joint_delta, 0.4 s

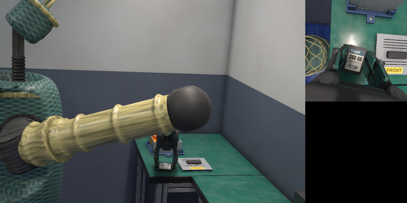R joints 116 34 67 123 101 54 11, 592 44 825, 9 32 -94, 96 -28 0, 53. Torso joints 443. Base. Camera 146 -1425 1430, 24 94 -23, 97 -23 6

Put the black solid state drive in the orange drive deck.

R538469512479533524590489 B500500500
